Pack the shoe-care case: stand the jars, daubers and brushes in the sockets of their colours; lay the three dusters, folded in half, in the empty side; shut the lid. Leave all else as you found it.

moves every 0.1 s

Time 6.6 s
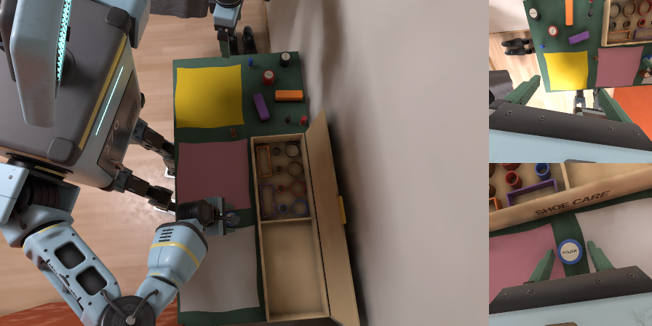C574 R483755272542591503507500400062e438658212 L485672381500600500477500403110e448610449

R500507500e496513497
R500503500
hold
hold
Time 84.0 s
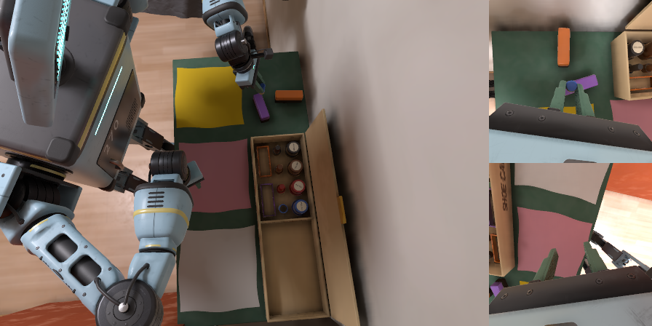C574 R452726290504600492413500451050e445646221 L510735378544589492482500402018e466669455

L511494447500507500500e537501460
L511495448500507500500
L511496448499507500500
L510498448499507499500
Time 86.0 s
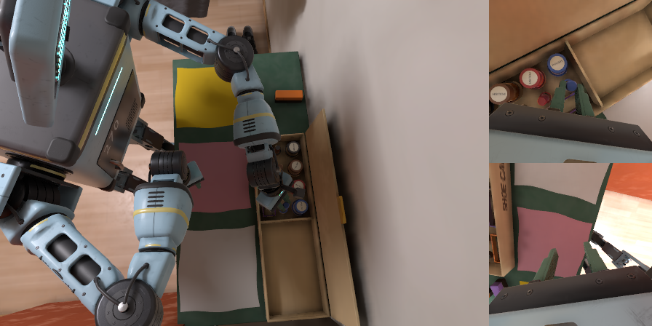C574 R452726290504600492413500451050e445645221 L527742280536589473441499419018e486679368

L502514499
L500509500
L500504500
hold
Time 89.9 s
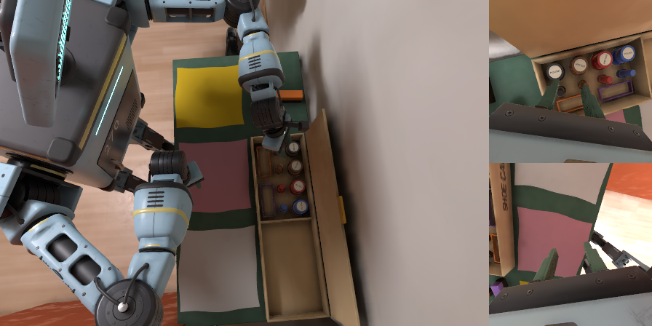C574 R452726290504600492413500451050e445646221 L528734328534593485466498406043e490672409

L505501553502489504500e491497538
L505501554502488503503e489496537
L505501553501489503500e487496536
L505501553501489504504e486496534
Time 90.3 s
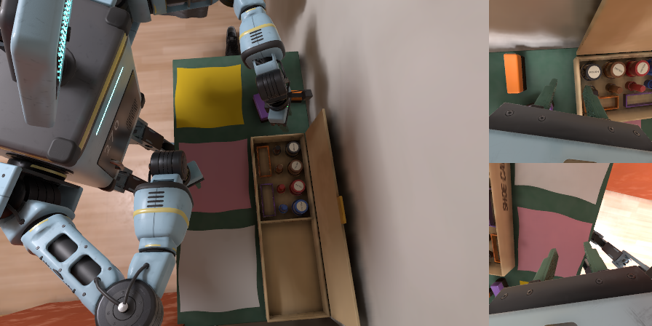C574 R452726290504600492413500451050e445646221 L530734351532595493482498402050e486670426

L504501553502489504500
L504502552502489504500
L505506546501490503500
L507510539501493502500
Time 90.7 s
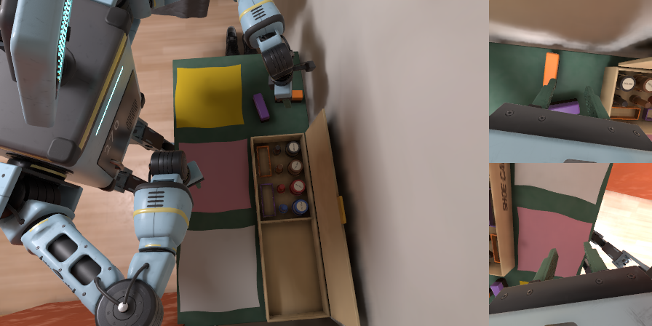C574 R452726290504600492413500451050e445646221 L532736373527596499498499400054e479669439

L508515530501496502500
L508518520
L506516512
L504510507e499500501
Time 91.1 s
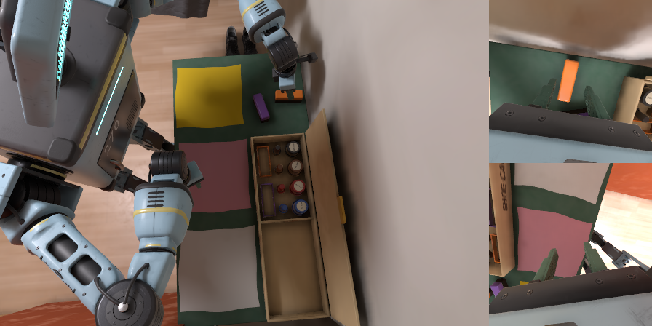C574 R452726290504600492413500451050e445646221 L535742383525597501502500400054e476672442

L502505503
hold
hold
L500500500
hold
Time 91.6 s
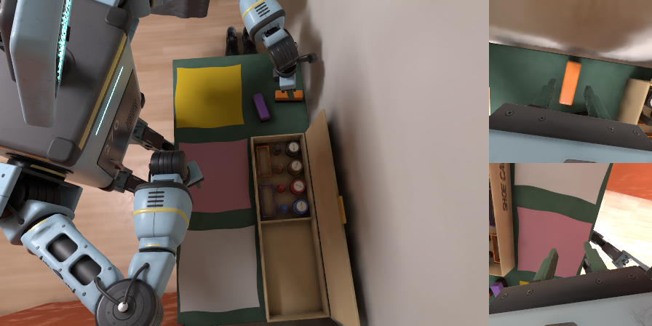C574 R452726290504600492413500451050e445646221 L536744384525597501502500400054e476671442

L500502500
L499504500
L499509500
L499512500500499499497
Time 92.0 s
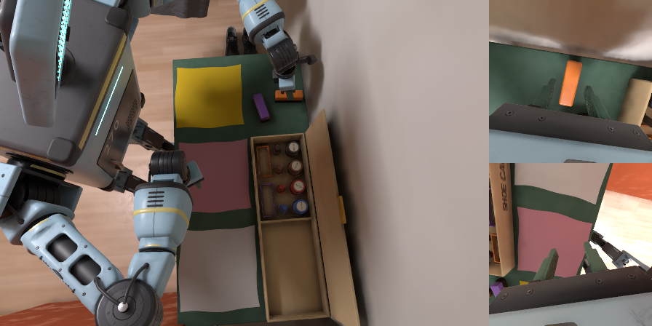C574 R452726290504600492413500451050e445646221 L536746384525597501502500400054e476672442

L499514500
L499514500500500500497
L499514500
L500512500
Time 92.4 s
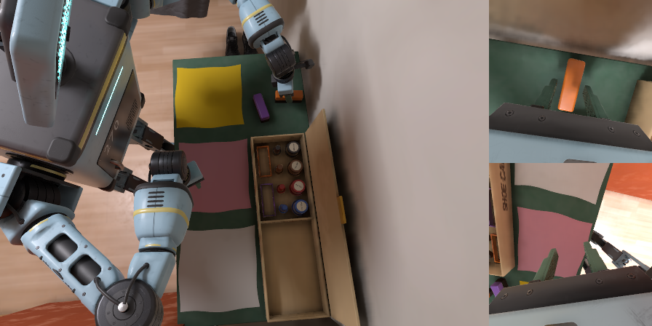C574 R452726290504600492413500451050e445646221 L535752384526597501503500400050e476675441

L500509500
L500506499
L500503499
L500501500
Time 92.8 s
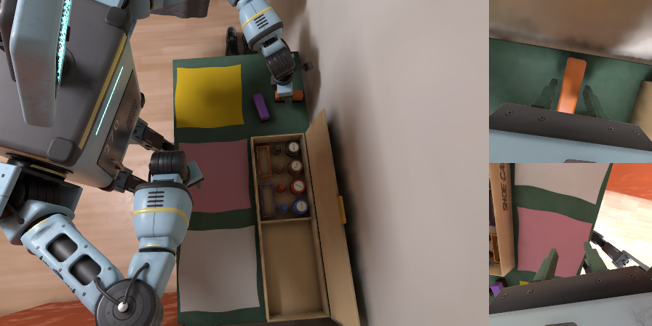C574 R452726290504600492413500451050e445646221 L535755384526597501503500400050e476676441

hold
hold
L500500500500500500470
hold
hold
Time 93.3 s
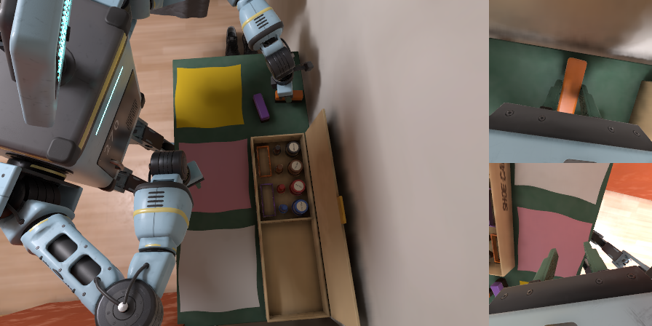C574 R452726290504600492413500451050e445646221 L535755384526597501503500400031e476676441

hold
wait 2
L500496500
L499491499
L499484498
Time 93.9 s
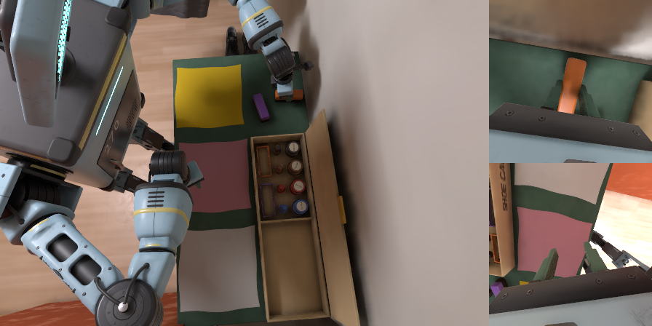C574 R452726290504600492413500451050e445646221 L535753384526597501503500400031e476676441

L498478497
L497474496500502500500e500487504
L496473494500504500500e500486504
L495478491500506500500e500490502
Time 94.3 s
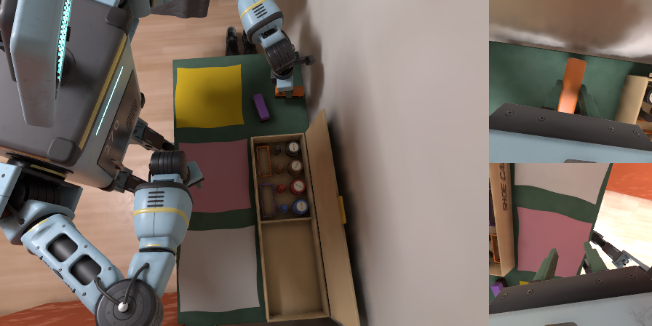C574 R452726290504600492413500451050e445646221 L534742382526597500500500400031e476671443

L493484487500510500500e501494500
L492489483500514500500e502496499
L491494481500516500500e502498497
L491496480500517500500e503498496
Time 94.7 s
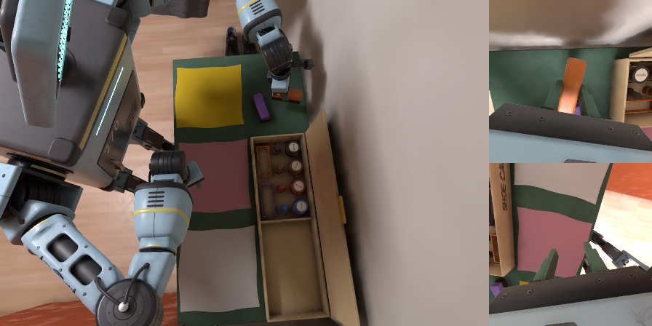C574 R452726290504600492413500451050e445646221 L530737375526597495481500402031e477669442

L490496480499517500500
L489498480500517500500
L491495480500518500500
L490496480500518500500
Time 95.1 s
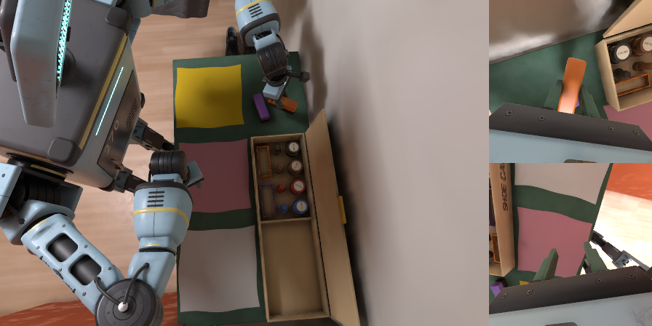C574 R452726290504600492413500451050e445646221 L526736366524596488455500410031e478669440

L489497480500517500500
L490497480500517500500
L490497480500517500500
L490497479500517500500
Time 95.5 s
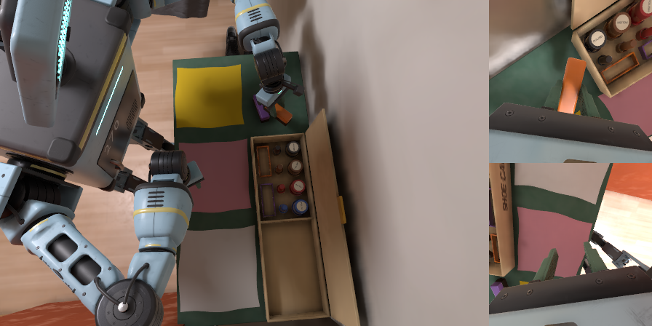C574 R452726290504600492413500451050e445646221 L522734358520596483434500425031e480669437

L490497478500518500500
L492498476500518500500e508497485
L493499474500517500500
L493500471500517500500
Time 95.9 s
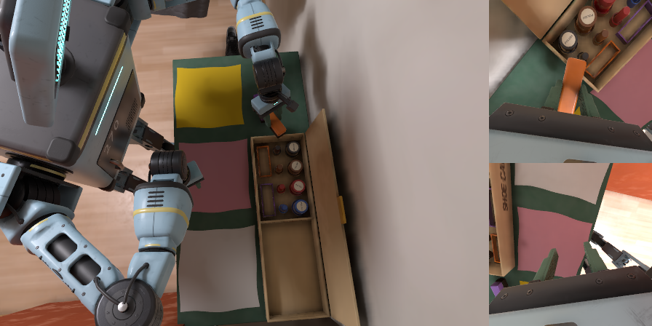C574 R452726290504600492413500451050e445645221 L518733347515596478416500445031e484668430

L493501470500517500500
L493500470500517500500
L493500470500517500500
L493501470500517500500
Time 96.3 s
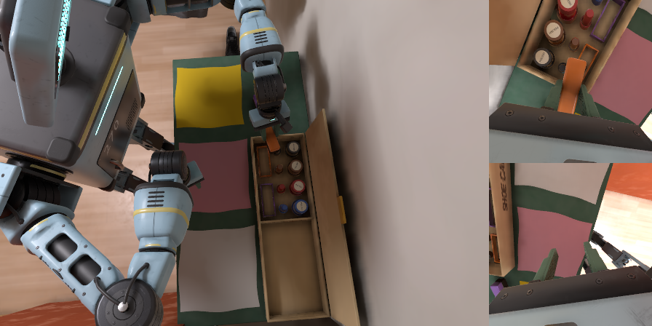C574 R452726290504600492413500451050e445645221 L515734334508597475405500469031e488670420

L494503472499516500500e507501476
L495507477499513500500
L497511483500509499500
L497516490500505499500
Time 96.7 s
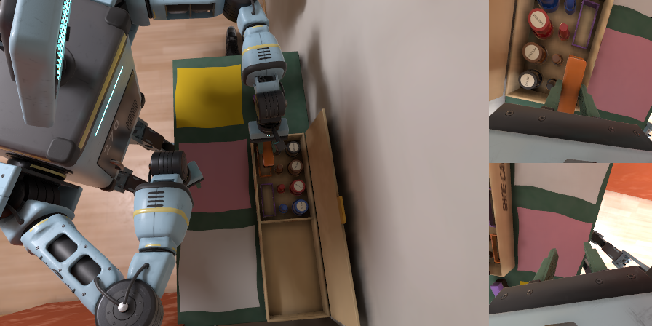C574 R452726290504600492413500451050e445645221 L513737323503596474401500488031e490671411

L498519494500503500500
L499519496
L500517497
L500512499
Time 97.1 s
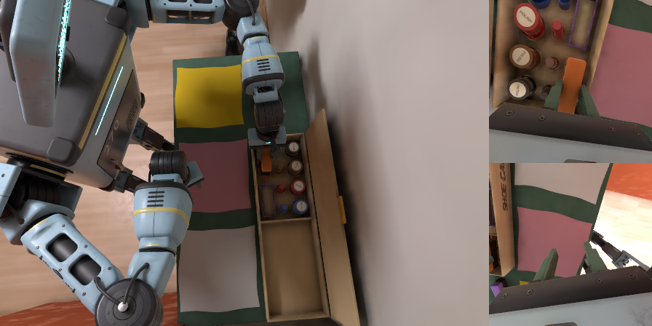C574 R452726290504600492413500451050e445645221 L512745321502596474400500491031e490676408

L500507500
hold
hold
hold
L499501500
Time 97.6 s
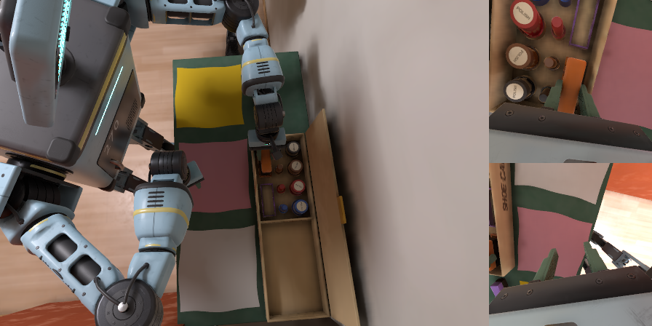C574 R452726290504600492413500451050e445645221 L512747321503596474400500491031e490677408

L499503500
L499505500
L499506500
L499507500
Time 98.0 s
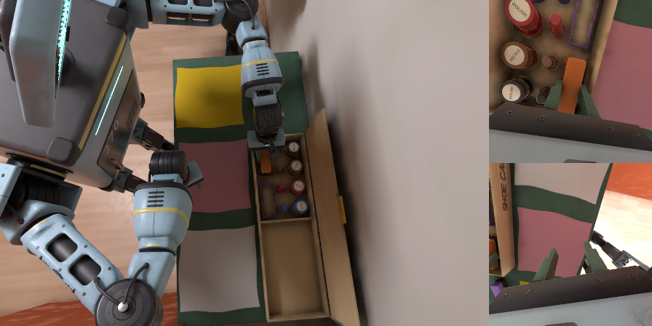C574 R452726290504600492413500451050e445645221 L512749321503596474400500491031e489678407

L500508500
L500508500
L500507500
L500505500
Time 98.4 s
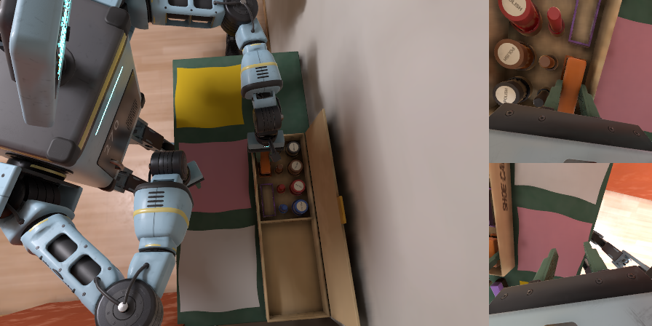C574 R452726290504600492413500451050e445646221 L512752321503596474400500491031e489680407

L500503500
hold
hold
L500501500500500500510
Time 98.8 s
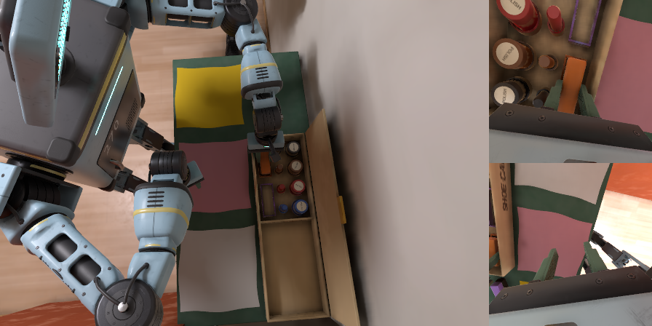C574 R452726290504600492413500451050e445645221 L512753321503597474400500491031e489680407

L500501500500500500507
hold
hold
hold
hold
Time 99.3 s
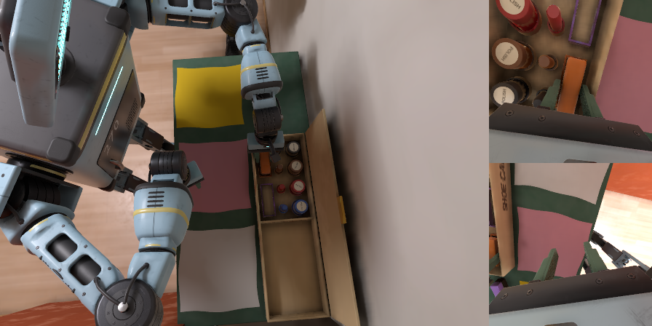C574 R452726290504600492413500451050e445646221 L512753321503597474400500491038e489680407

L500497500
L500493500
L500487500e502490501
L500482501500499501500
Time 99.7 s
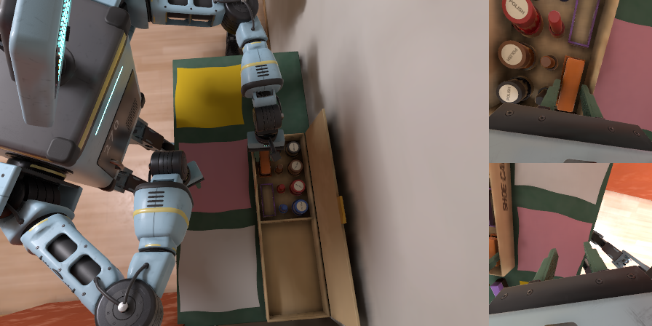C574 R452726290504600492413500451050e445645221 L512749321503596474400500491038e489678407

L500478504
L500477508
L500477516
L498480524500498500505
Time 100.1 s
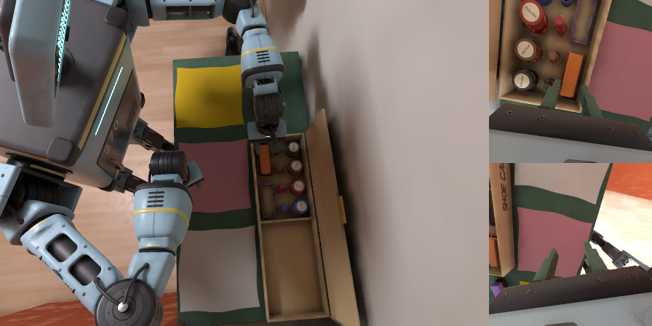C574 R452726290504600492413500451050e445645221 L512739326502596474401500490038e489673412

L498486533500496500500
L498494540501495500505
L498498544501494500500e486493539
L497500546500493501504e483493540
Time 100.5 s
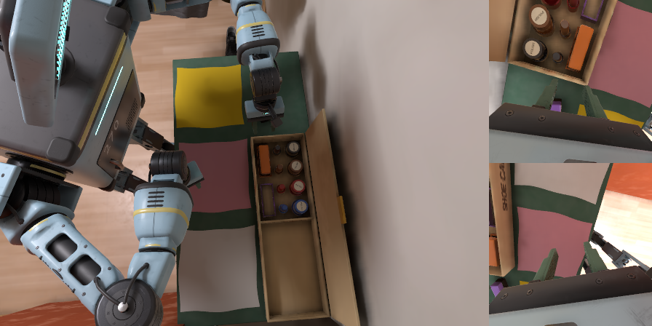C574 R452726290504600492413500451050e445645221 L511736344505597475402500481052e485670428

L497501546500493501500
L497503546500493500503
L498504543500493500500
L499507538500494500500
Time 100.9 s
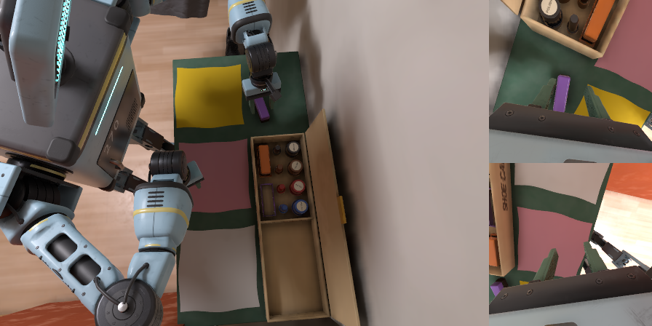C574 R452726290504600492413500451050e445645221 L510738364508597475404500471055e475669444

L499511529
L498514521500499501500
L499512513500499500500
L500508507
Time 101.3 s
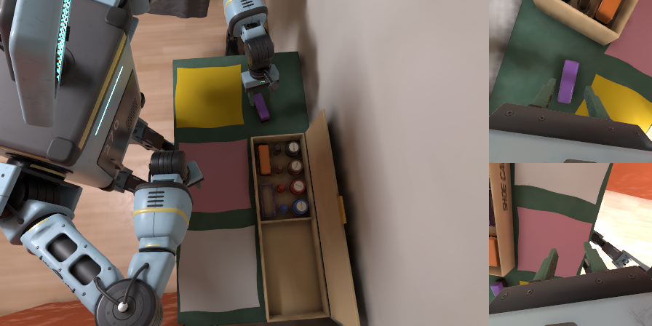C574 R452726290504600492413500451050e445645221 L509743372508596475405500469055e469670451

L500504502
hold
L500500500
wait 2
L501502500
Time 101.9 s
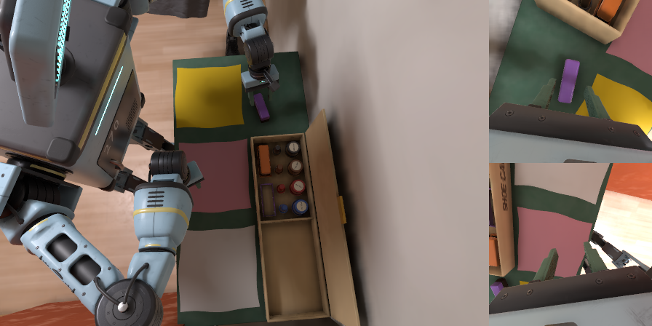C574 R452726290504600492413500451050e445645221 L509743372508597475405500469055e469671451

L501505500500500500497
L502509500501499501500
L502512500
L502514500500499500500e503502496
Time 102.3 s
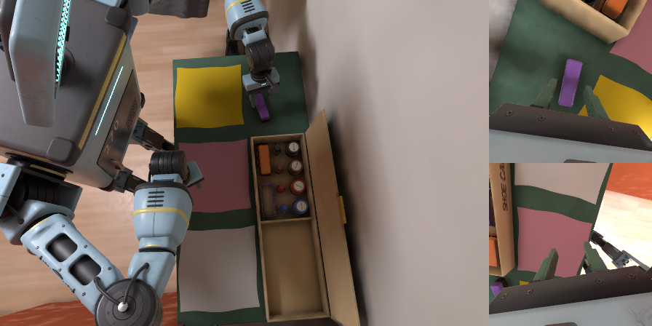C574 R452726290504600492413500451050e445645221 L510748372507597476405499468052e470672450

L501515500
L501513500
L499513500
L500509500
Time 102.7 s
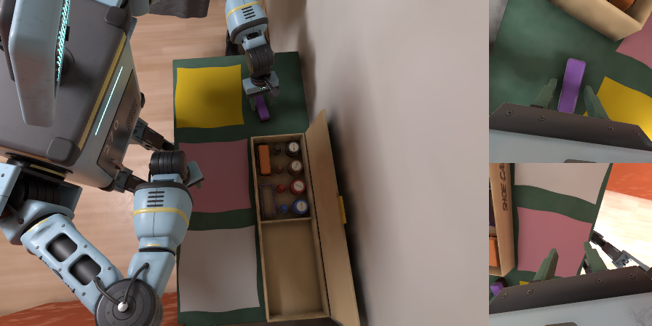C574 R452726290504600492413500451050e445645221 L510754372508597476405500467052e471674449

L500506500
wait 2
L500500500
hold
L500500500500500500468
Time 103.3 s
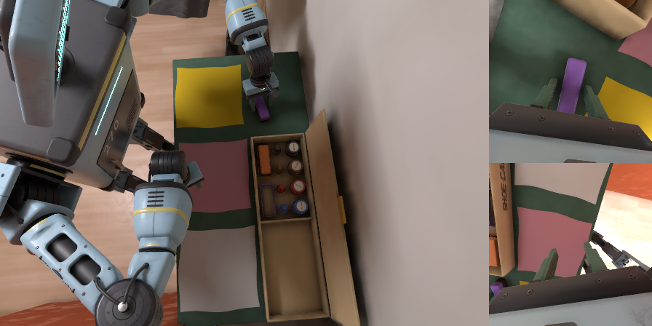C574 R452726290504600492413500451050e445645221 L510755372508597476405500467052e471674448

hold
hold
hold
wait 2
L500496500
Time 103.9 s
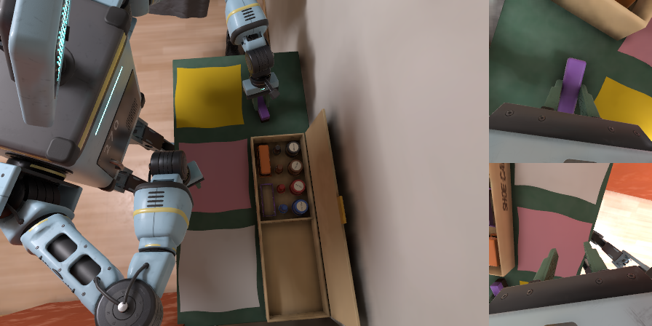C574 R452726290504600492413500451050e445645221 L510754372508597476405500467031e471674448

L500491499
L500483499
L500476499
L500471496
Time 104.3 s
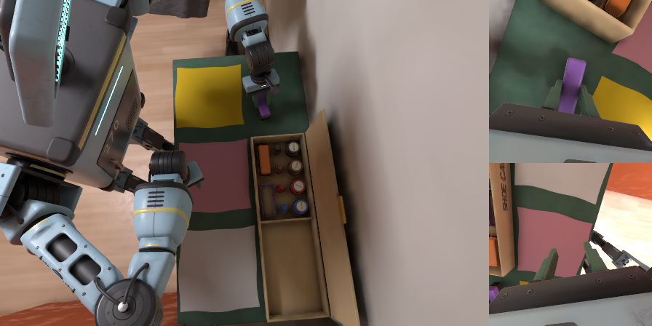C574 R452726290504600492413500451050e445645221 L510748372508597476405500467031e470672449

L500470491500502500500
L500474482500504500500
L501480473500506500500e516492483
L502486463500509500500
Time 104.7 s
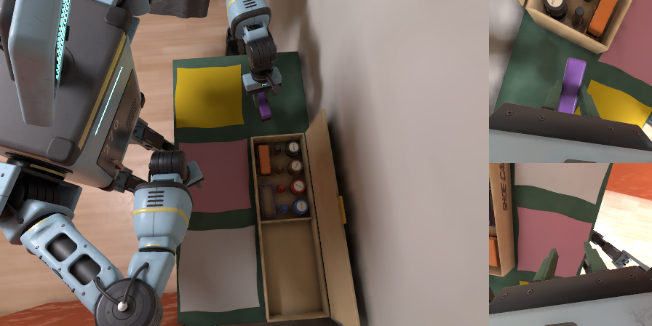C574 R452726290504600492413500451050e445646221 L510736364507597475404500473031e474668446

L503491456500511500500
L503494451500510500500
L503496449500509499500
L502498448500506499500e520501455
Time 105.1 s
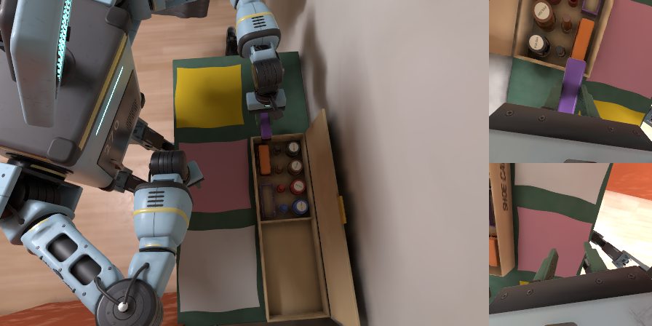C574 R452726290504600492413500451050e445646221 L511733344503597475401500488031e484669429

L503499449499503500500e517500454
L503500449e514501453
L503502448
L504501448500500499500
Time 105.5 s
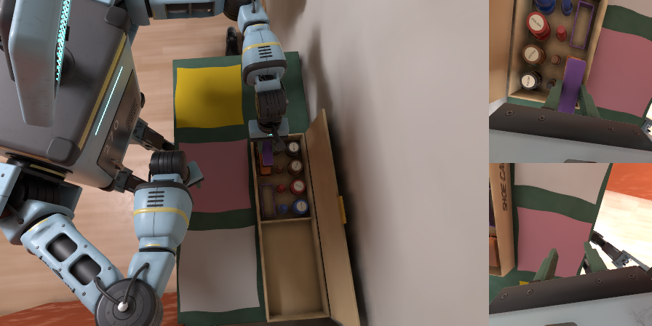C574 R452726290504600492413500451050e445645221 L513734321502597474400499490031e491670408

L504500448
L503500449
L503502451e498502450
L503506458e496502456
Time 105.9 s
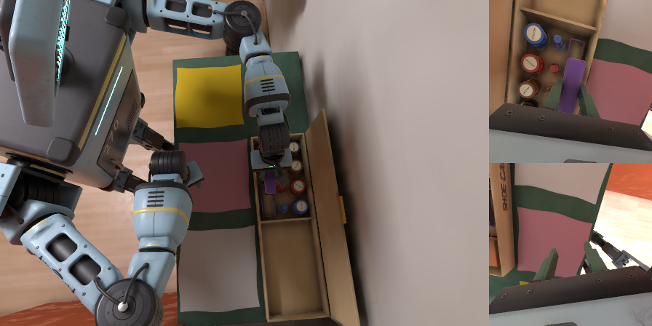C574 R452726290504600492413500451050e445645221 L514734299502597474400500491031e491671386

L503510467
L502516479
L501519488
L500520495
